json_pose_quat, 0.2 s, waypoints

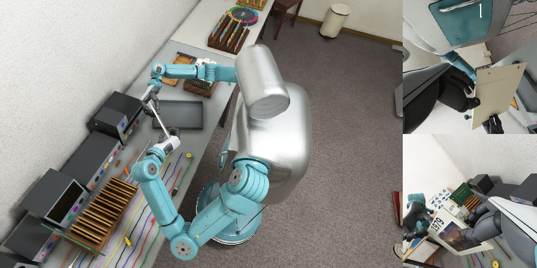R 474 -69 276, -68 70 -22, 73 64 -23, 0, tips 15 38 124, 24 53 125, 6 53 125. L 383 47 314, 44 -78 -43, 81 56 -17, 19, tips 15 -29 124, 24 -64 125, 6 -64 125. Base. Camera 174 541 1110, 8 -55 -83, -97 -22 5
{"right": {"position": [0.474, -0.069, 0.276], "rotation": [0.600, -0.387, -0.678, -0.175], "gripper": 0.000, "thumb": [0.015, 0.038, 0.124], "index": [0.024, 0.053, 0.125], "middle": [0.006, 0.053, 0.125]}, "left": {"position": [0.383, 0.047, 0.314], "rotation": [0.431, 0.354, 0.770, -0.311], "gripper": 0.019, "thumb": [0.015, -0.029, 0.124], "index": [0.024, -0.064, 0.125], "middle": [0.006, -0.064, 0.125]}, "base": [0.000, 0.000, 0.000]}

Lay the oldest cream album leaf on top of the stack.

{"right": {"position": [0.474, -0.069, 0.277], "rotation": [0.600, -0.386, -0.678, -0.176], "thumb": [0.017, 0.053, 0.118], "index": [0.022, 0.045, 0.122], "middle": [0.006, 0.046, 0.122]}, "left": {"position": [0.378, 0.053, 0.317], "gripper": 0.020, "index": [0.024, -0.064, 0.126], "middle": [0.006, -0.064, 0.124]}}
